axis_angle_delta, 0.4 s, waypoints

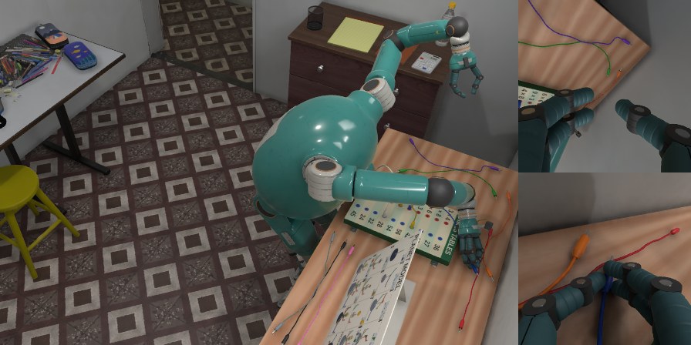R 590 -78 776, 48 -69 -54, -52 -72 46, 1, tips 0 -8 144, 12 7 147, -12 14 147. L 368 401 1078, 45 -21 -86, 79 54 28, 21, tips 0 19 145, 12 -19 147, -12 -18 146. Base. Camera 418 -1259 2193, -33 61 -72, 88 48 0

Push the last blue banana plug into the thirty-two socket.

right position: -0.1 -0.1 -0.5; rotation: 0.21 0.98 0.03 0.5; gripper: 0.0; thumb: 0.0 1.4 -0.7; index: 0.0 -1.1 -0.6; middle: 0.0 -1.6 -0.6
left position: 0.1 0.0 0.0; gripper: 2.1; thumb: 0.0 0.0 0.0; index: 0.0 0.0 0.0; middle: 0.0 0.0 0.0
base: 0.0 0.0 0.0
